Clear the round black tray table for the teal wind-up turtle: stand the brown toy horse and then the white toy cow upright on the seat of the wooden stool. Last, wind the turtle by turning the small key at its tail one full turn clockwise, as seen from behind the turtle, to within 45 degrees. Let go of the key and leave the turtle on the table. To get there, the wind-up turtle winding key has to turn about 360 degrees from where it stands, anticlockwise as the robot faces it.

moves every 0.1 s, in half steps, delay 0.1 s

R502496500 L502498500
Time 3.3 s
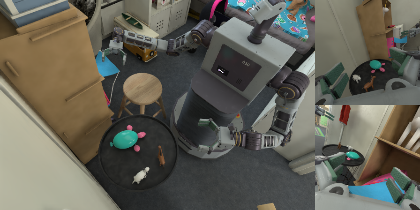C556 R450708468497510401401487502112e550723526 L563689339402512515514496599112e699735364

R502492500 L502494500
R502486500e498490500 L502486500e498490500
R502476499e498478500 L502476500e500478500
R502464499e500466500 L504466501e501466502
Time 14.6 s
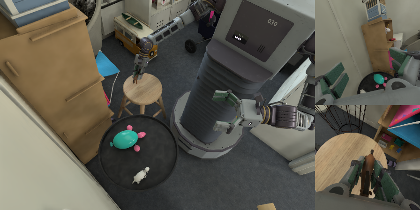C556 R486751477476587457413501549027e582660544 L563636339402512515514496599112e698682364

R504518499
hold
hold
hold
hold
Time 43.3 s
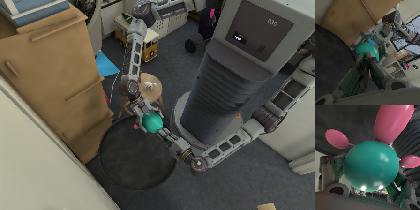C556 R512718367554575462573481566101e497636482 L527714352437516576524411539005e647681360

R505498503509496490500 L500494498447510560500e495500503
R505498503508498492500 L500496498449512560500
R505498503510498492500 L500496500449512562500
R503498503510496490500 L500496500447512562500
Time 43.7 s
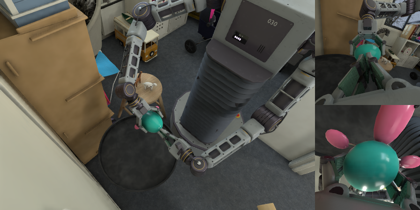C556 R512718367560573467570471565101e498637478 L527714352437517576562452562005e647681360

R503498503509496490500 L500496500447512560500
R503498503508496492500 L500496498447512560500e491500502
R506498501510496492500 L502496499449514560500
R505498503510496490500 L500496500449514560500
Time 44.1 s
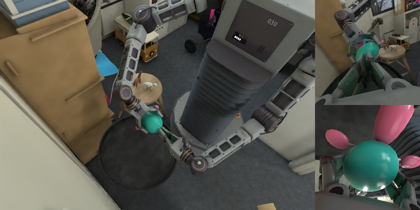C556 R512718367567570473566462565101e498638474 L527714352436517575577510563005e647682361

R503498503509498490500 L500496500447514562500
R504496501509498490500e505502470 L502496500447512562500
R504496501508496492500 L502496500449512562500
R504496501508498494500 L502496499457510552500
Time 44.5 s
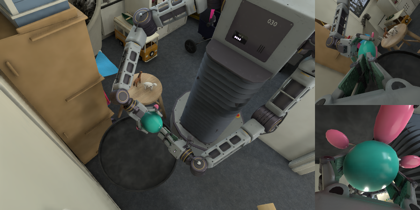C556 R513718368573566479561452563101e499639469 L527714352436517575565564541005e647681360

R503496503505498495500 L502496500467508536500e491500502
L500496500481504518500
hold
R502496500500500500500 L502498499500500502500
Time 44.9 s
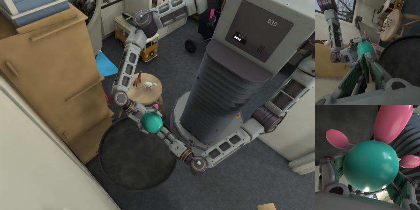C556 R513718368575564482559448562101e500640466 L527714352437517576549584523005e647682361

hold
L502498500500498500500
L502496500
R502496500500500500500
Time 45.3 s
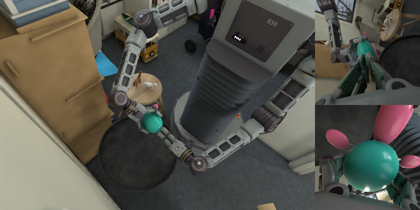C556 R513718368575564482559448562101e500640465 L527714352437516576549584523005e647682361

L502496499500500500522
hold
hold
L501498502
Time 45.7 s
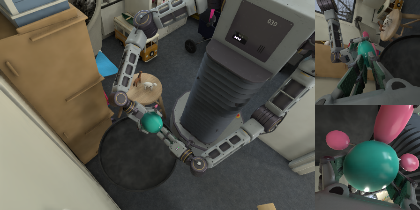C556 R513718368575564482559448562101e500640465 L527714352437517576549584523022e647682361

L502498500
L513494487
L530488468
R493500496501506502500 L547482449
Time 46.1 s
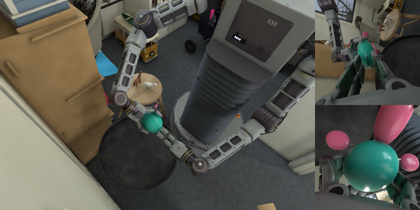C556 R513718368575564482559448562101e500640465 L529714350436517575549584523028e647682360

R479506491503516505500 L557476439
R468510488504526509500 L552460444
R460514487506536512500 L538444460
R456516486507544514500 L521440478e510498490
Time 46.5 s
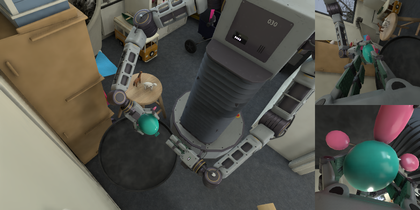C556 R507720366569568474569449551101e500640467 L539707338436517575549584523028e654681355

R454516485509550516500e489484528 L508452494
R454516485510554519500 L502472500
R454514485510554519500 L502488500
R460512487508552518500
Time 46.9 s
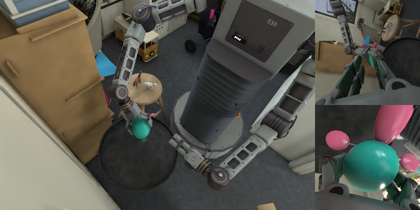C556 R497725362547577457588456517101e498637473 L541699336436517575549584523028e657681354

R464510488508548518500
R469510491507544516500
R473506492505538513500e489468485
R477508495507534512500
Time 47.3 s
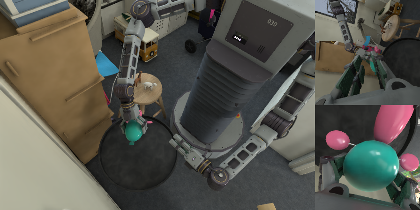C556 R489728360521584449593466483101e496633476 L541699336437517575549584523028e657681354

R475506494507534512500
R479510493508534510500e501500480
R479508493506532512500e506516485
R479510495506534512500e510530490
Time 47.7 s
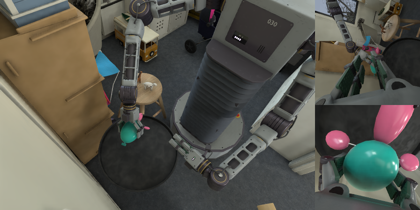C556 R483730358502587451588475459101e494628473 L541699336437516575549584523028e657681354

R475512494506538512500e517542490
R475518494507540514500e522554483
R475524494509544516500e530562476
R477536495509550516500e534562461
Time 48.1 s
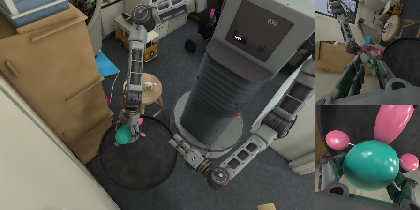C556 R478734357481589458574485435101e497636471 L541699336436517575549584523028e657681354

R482544498508552518500
R492548500508548518500
R497546503509540514500
R501544504506526510500
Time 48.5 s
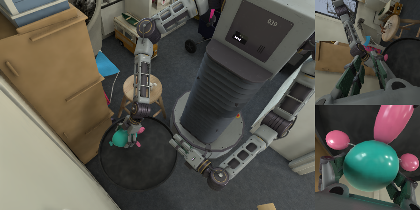C556 R474745356458587474548497412101e504647462 L541699336437517575549584523028e657681354

R503538505503514505500
R503534505
R501524502
hold
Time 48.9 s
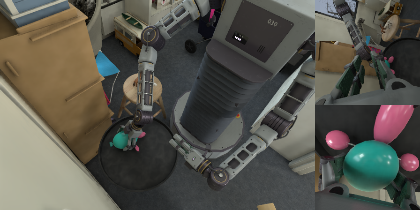C556 R474753356454586480539500408102e510653455 L541699336436517575549584523028e657681354

hold
hold
R501498502
hold
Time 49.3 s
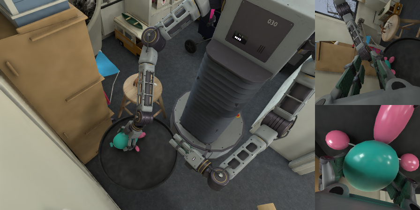C556 R474754356454586480539500408102e511653454 L541699336436517575549584523028e657681354

R501498504
hold
hold
hold
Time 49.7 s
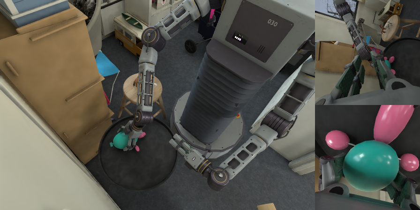C556 R474754357454586480539500408102e511653455 L541699336437516575549584523028e657681354

hold
R500500502500502500510
hold
hold
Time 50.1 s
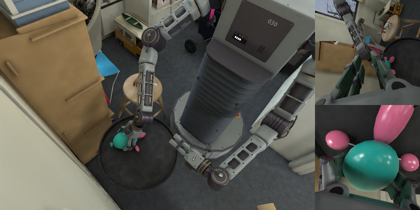C556 R474754357453586481538500408104e511653454 L541699336437516575549584523028e657681354

hold
R504494499
R509480504
R517464508e484486515
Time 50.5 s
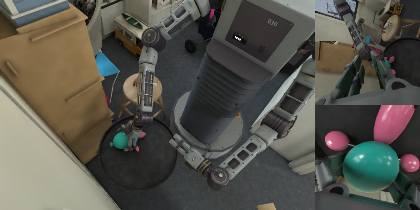C556 R474754357454587481539500408112e511654454 L541699336437516575549584523028e657681354

R524450512e479480522
R530440513e478480526
R532428513e477476530
R536422514e479474528
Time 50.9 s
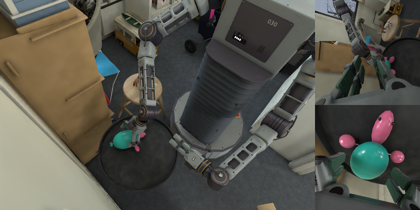C556 R480743359453586480539500408112e506650460 L541699336437516575549584523028e657681354

R536420514e482474527
R532424513e482476523
R526438512
R521454509
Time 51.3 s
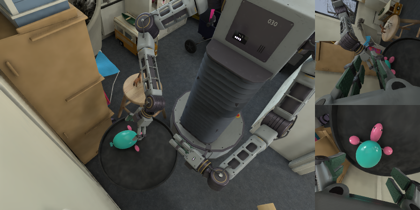C556 R487727362454586480539500408112e502644467 L541699336437516576549584523028e657681354

R511470505
hold
hold
hold
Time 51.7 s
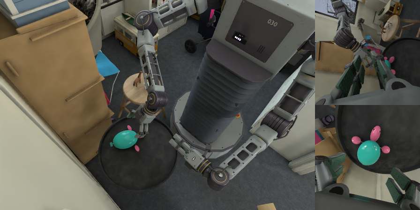C556 R489723363454586481539500408112e500642469 L541699336437516575549584523028e657681354

hold
hold
R502496500
R502494500
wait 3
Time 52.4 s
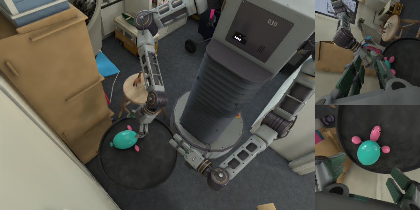C556 R489722363454586481539500408112e500642469 L541699336437517575549584523028e657681354

hold
hold
hold
hold
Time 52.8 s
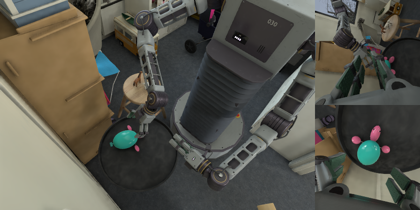C556 R489722363454586481539500408112e500642469 L541699336437517575549584523028e657681354

hold
hold
hold
hold
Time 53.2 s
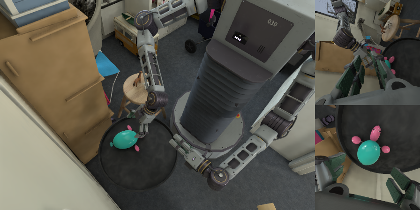C556 R489722363454586481539500408112e500642469 L541699336437517575549584523028e657681354

done
